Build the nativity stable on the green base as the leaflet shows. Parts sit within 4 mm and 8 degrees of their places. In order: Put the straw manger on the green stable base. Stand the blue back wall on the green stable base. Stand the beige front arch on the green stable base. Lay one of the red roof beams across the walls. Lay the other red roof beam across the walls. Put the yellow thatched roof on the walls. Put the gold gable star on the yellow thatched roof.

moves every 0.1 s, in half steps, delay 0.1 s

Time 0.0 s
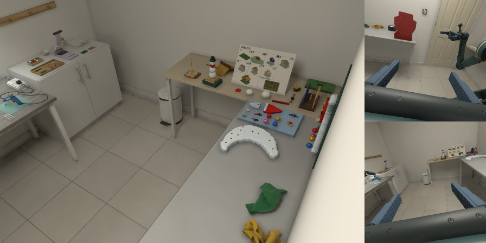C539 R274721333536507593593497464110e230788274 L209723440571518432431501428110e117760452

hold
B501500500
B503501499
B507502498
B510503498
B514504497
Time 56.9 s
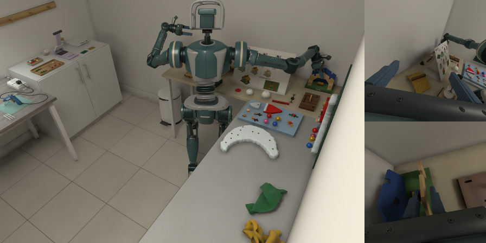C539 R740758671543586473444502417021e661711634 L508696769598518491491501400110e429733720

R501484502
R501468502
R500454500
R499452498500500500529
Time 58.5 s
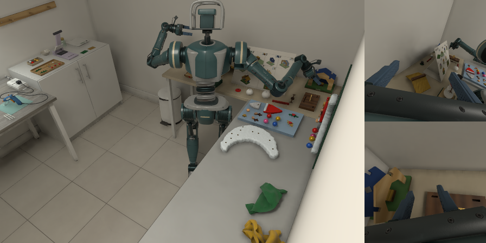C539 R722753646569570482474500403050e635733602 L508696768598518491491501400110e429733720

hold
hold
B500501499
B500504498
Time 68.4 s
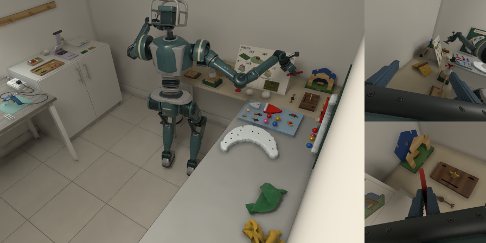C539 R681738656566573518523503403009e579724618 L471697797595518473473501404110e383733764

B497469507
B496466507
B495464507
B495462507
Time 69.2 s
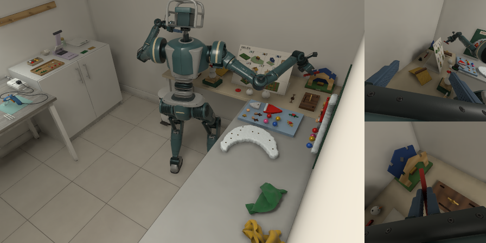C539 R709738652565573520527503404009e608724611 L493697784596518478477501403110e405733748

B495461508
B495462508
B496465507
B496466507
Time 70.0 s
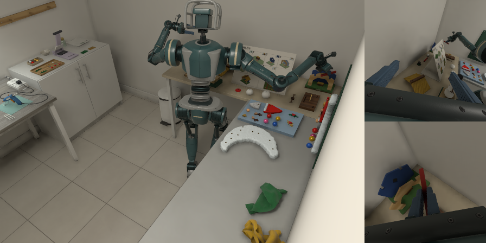C539 R736738650564573523531503405009e637724604 L514697773597518481481501402110e429733733

B498483504
B499487503
B499492501
hold
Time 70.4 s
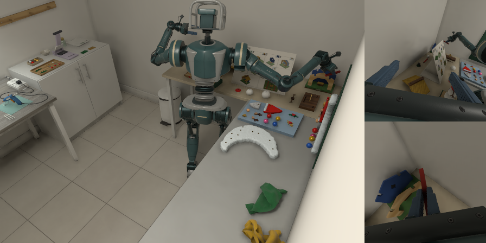C539 R742738650564573524532503405009e645724603 L519697770597518482482501402110e435733729

hold
hold
hold
hold
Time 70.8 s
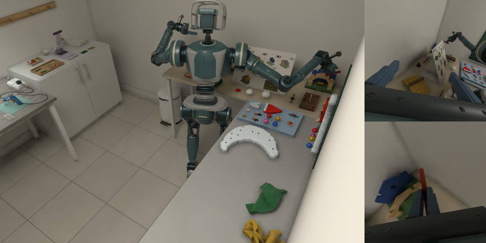C539 R742738649564573524532503405009e645724602 L519697770597518482482501402110e436733729

hold
hold
R505502511500492500500
R512504526500482500500
R521506544499468498500
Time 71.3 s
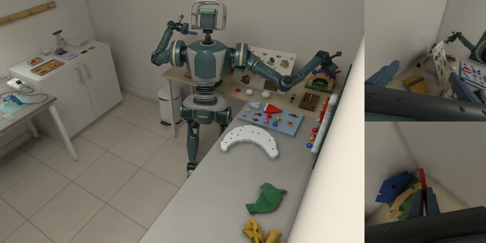C539 R743738651563573526535503407009e646724602 L520696770597518482482501402110e436733729

R526508557497456499500
R531508568497448499500
R531510571497446499500
R530512569499448498500
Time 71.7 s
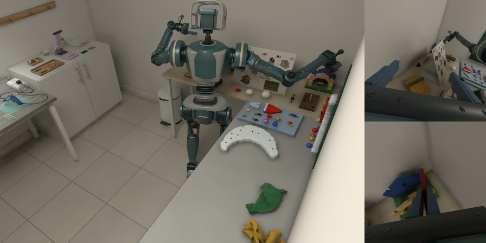C539 R749740663552574544563502422009e652719609 L520697770597518482482501402110e436733729

R527516561499454498500
R519526540499468498500
R510536520499482498500
R503542505
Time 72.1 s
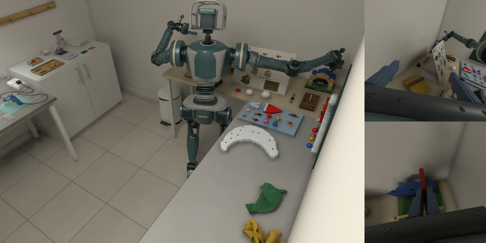C539 R754744674538574556582500443009e660709622 L520697770597518482482501402110e436733729

R501534502
R500520500
hold
R500500500500498500500
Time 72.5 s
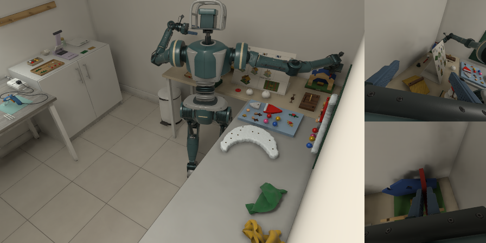C539 R754750674538574556583500444009e660709624 L520697770597518482482501402110e436733729

hold
hold
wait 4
R498500501
hold
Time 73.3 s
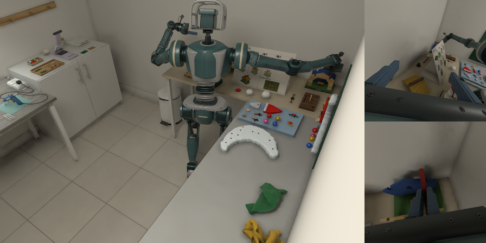C539 R754750674537574557584500445009e661709625 L520697770597518482482501402110e436733729

hold
hold
R503508498498500501500
R505514497497502499500
R505516497497502499500
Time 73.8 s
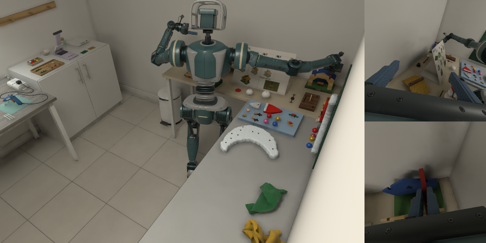C539 R754750674537574556584500445009e661709625 L520697770597518482482501402110e436733729

R502516499
R500510500
R498506501
R497504502
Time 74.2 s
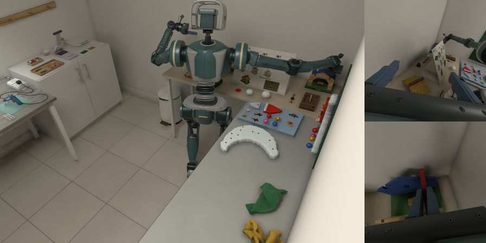C539 R755753674538575555583499444009e661709626 L520697770597518482482501402110e436733729

R495502503
R497504502
R498508501
R500512500
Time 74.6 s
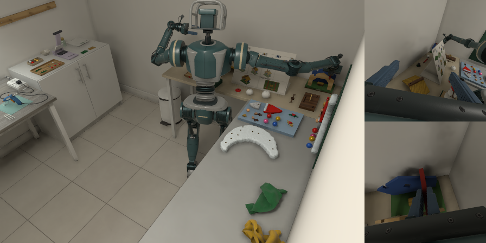C539 R754754674538575555583499444009e660710625 L520696770597518482482501402110e436733729

R502512499
hold
hold
hold
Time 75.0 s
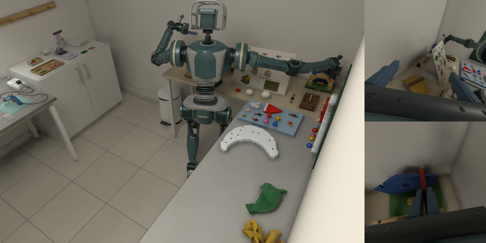C539 R754756674538575555583499444009e661710626 L520697770597518482482501402110e436733729

R500502500
R500504500502498499500
R500506500
R500506500
R500506500
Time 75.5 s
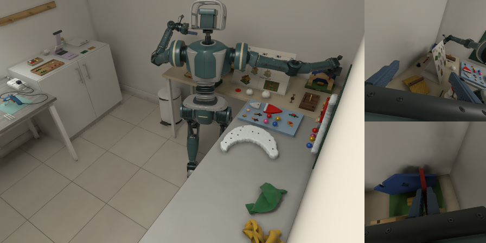C539 R754757674538574556583499445009e661711626 L520697770597518482482501402110e436733729

R500506500
hold
R502502499
hold
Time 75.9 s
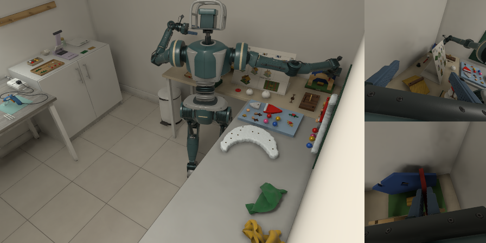C539 R754758674538574556584499445009e661711626 L520697770597518482482501402110e436733729

hold
hold
R500502500500500500516
hold
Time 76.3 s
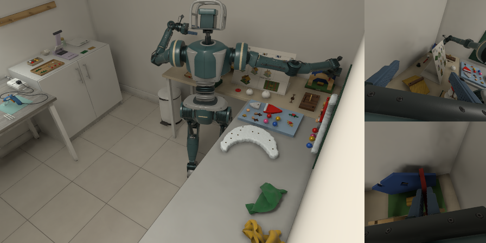C539 R754758674538574556584499445009e661711626 L520697770597518482482501402110e436733729

hold
hold
hold
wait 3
R500484500 L484496501499492506460
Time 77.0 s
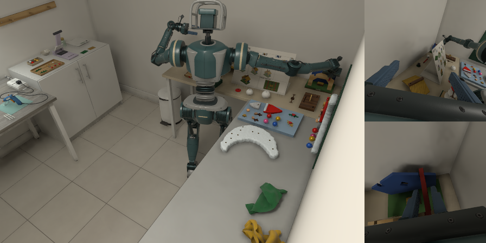C539 R754758674538574556584499445025e661711626 L520697770597518482482501402110e436733729

R500468500 L463494502496482512460
R500454500 L434488501494468520460
R498454501 L416486501492460529460
R490452499 L401484501491452534461
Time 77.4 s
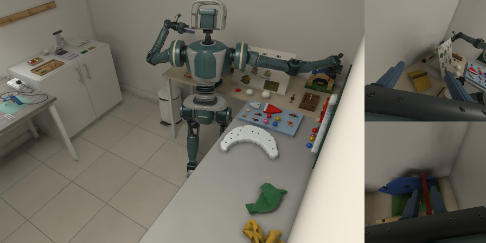C539 R754751674538574556584499445025e661709625 L510695770596528497498497400084e428730725

R478454495 L397484502489450535500
R456452487 L395484503489450535500
R436450481e469554444 L394482501491450534500
R420450475 L396484500490452533500
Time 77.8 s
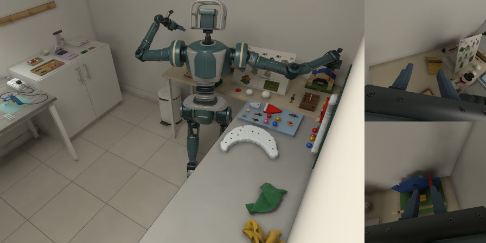C539 R748742673537574556584499445025e658712619 L489692771581552527535494406050e411714712

R410454474 L402484498492456531500
R403466474 L423488499492466524500
R400478473501500502500 L450492499495476515500
R396488474 L474496500498488508500
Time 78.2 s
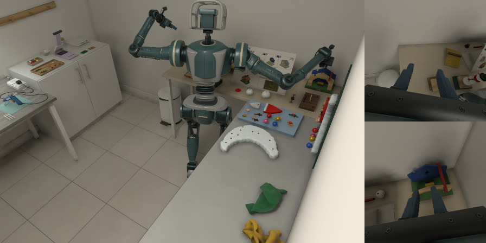C539 R729733667538574555583498445025e649723607 L471689771559568544560499420050e403699701

R394492475
R394496475
R397496475 L501502502500500500500
R394498475 L500500500
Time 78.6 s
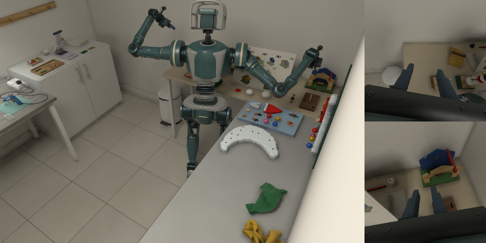C539 R708731661539574555583498444025e636732597 L469689771556569546563500422050e403698699

R395496477
R400496476
R408496478502498503500
R429500486
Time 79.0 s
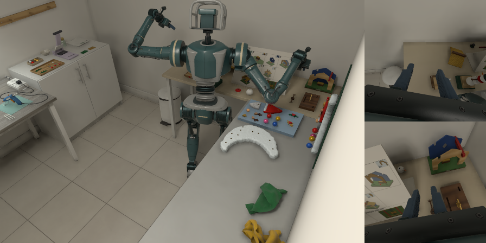C539 R687730655539574555583498444025e623739591 L469689771556569546563500423050e402698699

R452500492
R475500497
hold
hold
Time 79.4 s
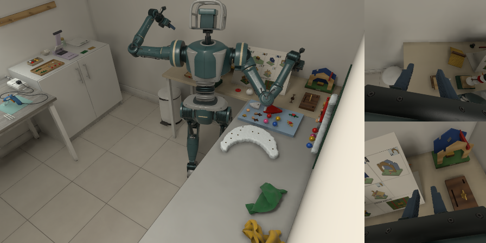C539 R678730653538574556583499444025e616741589 L469689771556569546563500422050e402698699

R499502503
hold
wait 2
B500500497
B500501491
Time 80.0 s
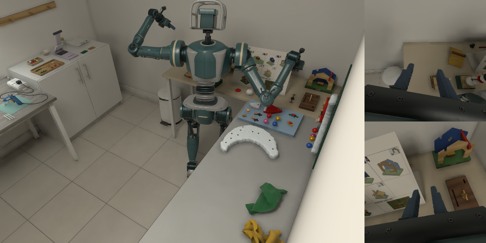C539 R678730654537574556583500445025e616742589 L469689771556569546563500422050e402698699

B500501484
B499501477
B499501471
B499501465
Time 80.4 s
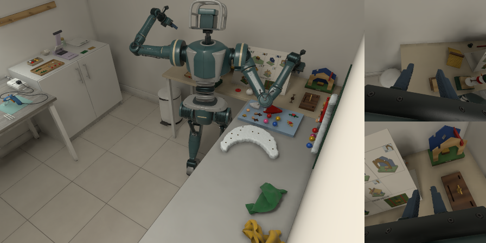C539 R678730646540574554580500440025e613742585 L475689774558569543559500419050e404698704

B499502458
B499502452
B499503446
B498502442
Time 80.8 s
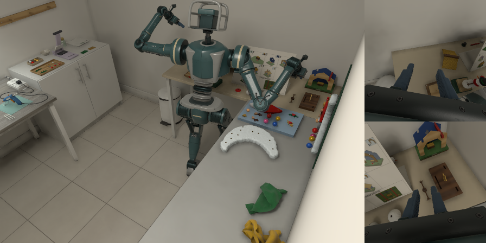C539 R676730627547574549572500431025e605742575 L490689779563569535548500413050e411698718

B498503437
B498503432
B498503427
B498503424
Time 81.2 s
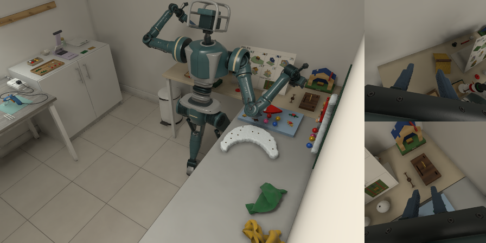C539 R668730599555574539558500419025e589742563 L514689784569569523531500405050e424698737

B498504420
B498504418
B498504415
B498504414
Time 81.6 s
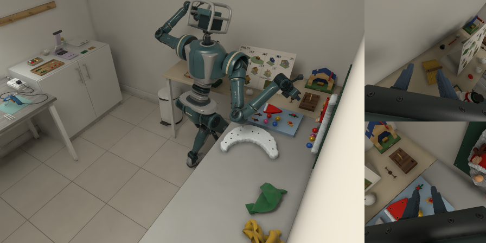C539 R652730568562574525538500407025e567742550 L544689783572569506509500400050e446698758

B498504412
B498504411
B498504411
B498504412
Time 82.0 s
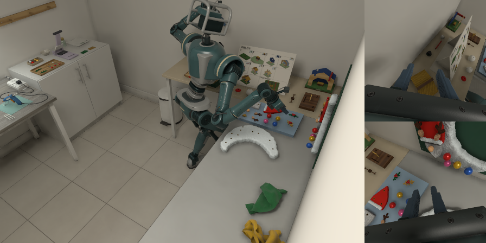C539 R626730539567574509513500401025e539742543 L577689774571569488483500401050e475698775

B498503413
B498503413
B498504415
B498504418
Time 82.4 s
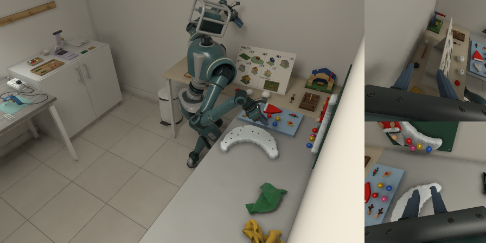C539 R594730517567574492487500401025e511742543 L606689757566569470459500409050e508698784

B498504419
B498503422
B498503425
B498503430
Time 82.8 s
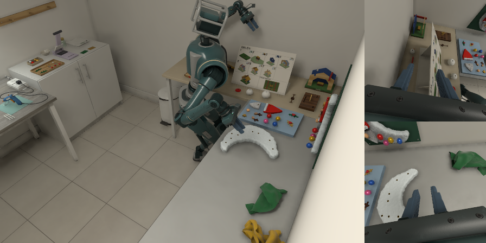C539 R560730505563574476465500406025e486742550 L627689736557569456439500421050e539698784

B499503436
B499503440
B499502445
B498502450
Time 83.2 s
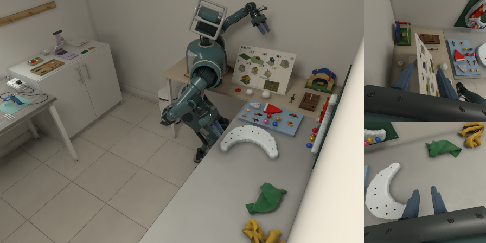C539 R532730501558574465448500414025e467742560 L641689716548569446425500434050e563698779

B499502456
B499502461
B499501469
B499501474
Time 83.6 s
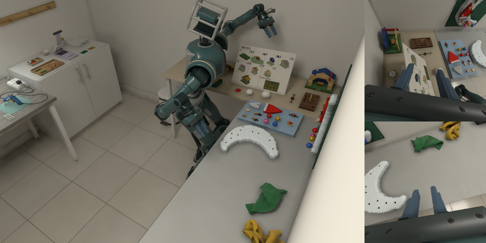C539 R514730502553574458438500421025e455742568 L647689701541569441418500443050e580698773

B500501481
B500501488
hold
hold
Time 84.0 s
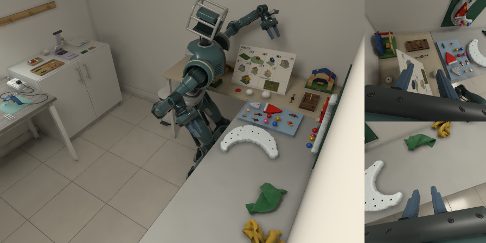C539 R506730502551574456434500425025e450742573 L650689695538569439415500447050e587698770

hold
hold
hold
L508510516501494502500
L519522533505488504500
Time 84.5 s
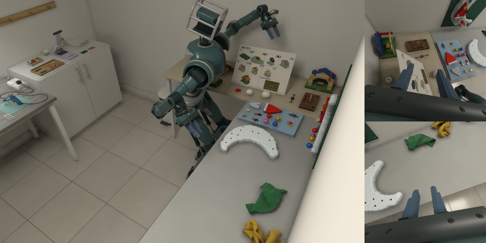C539 R506730502551574456434500425025e450742573 L650689695538569439415500447050e587698770

L530536559509478506500
L539550577508470509500
L546558591509464511500
L546562594512464511500
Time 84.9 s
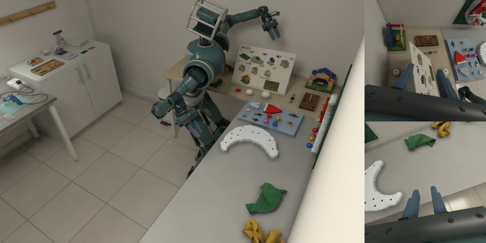C539 R506730502551574456434500425025e450742573 L656696706543574448423499436050e575684774

L540572589512468511500
L530580581510472508500
L516592566508478505500
L502600551505484504500
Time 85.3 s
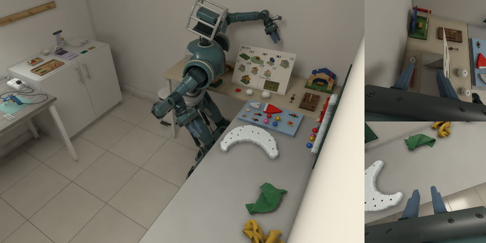C539 R506730502551574456434500425025e450742573 L664710724547580464440499420050e571679774

L491608534
L483610522501498502500
L482604513
L486598509
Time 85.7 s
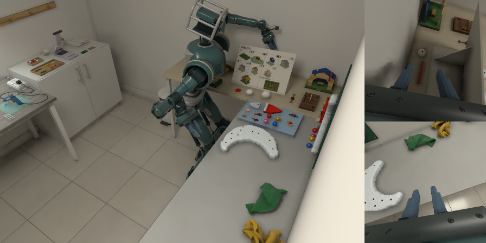C539 R506730502551574456434500425025e450742573 L663732732548582469446499416050e567677774

L492592505
L495588503
L497586502
L498582501
